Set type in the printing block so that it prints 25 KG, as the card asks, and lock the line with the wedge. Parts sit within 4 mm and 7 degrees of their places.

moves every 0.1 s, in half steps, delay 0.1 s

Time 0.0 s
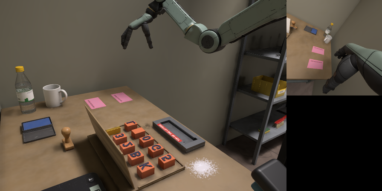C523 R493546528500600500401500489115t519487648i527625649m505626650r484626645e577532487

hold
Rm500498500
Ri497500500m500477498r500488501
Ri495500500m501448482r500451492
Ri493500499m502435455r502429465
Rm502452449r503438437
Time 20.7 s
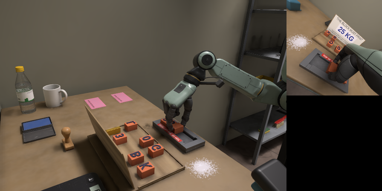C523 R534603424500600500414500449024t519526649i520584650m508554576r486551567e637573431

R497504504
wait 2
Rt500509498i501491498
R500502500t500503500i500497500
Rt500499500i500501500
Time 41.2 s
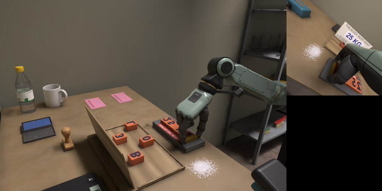C523 R544603406500600501415500448033t520519649i519589650m508554575r486551567e649572432

hold
Rt500511499i502490499
R500502500t500504500i501497500
Rt500499500i500501500
hold
R500500500t500499500i500501500
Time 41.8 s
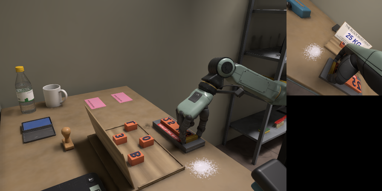C523 R544603406499600500415500448035t520518649i519590650m508554575r486551567e649572432

R500494500t500499500i500501500
R500476500t500497500i500503500
R502452498t500494500i500508500m500499504r500499503
R506434489t500492500i500511500m500499507r500497507
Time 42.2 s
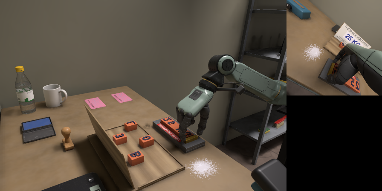C523 R544600406500600501415500448038t520516649i519593650m508554575r486551567e649572432

R512424473t500490500i500511500r500497509
R525432449t500489500i500510500m500500507r500498508
R536444428t500490500i500509500m500500507r500500505
R543452419t500495500m500499506r500500503
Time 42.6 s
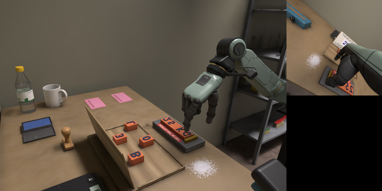C523 R548585398499600501414500448056t520504649i519607650m508553584r486548577e644573432

R543460421498502498500m500499504
R533470436r500500501
R520480456
R509490479
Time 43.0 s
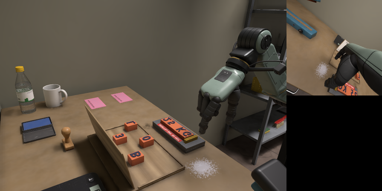C523 R556577383500600501414500449061t520501649i519611650m508552589r486548579e640573433

hold
R500500500
R500500500
hold
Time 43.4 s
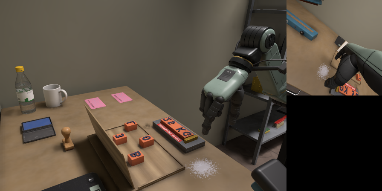C523 R557576381500600500414500449061t519501649i519611650m508552589r486548579e639573432

hold
hold
hold
hold
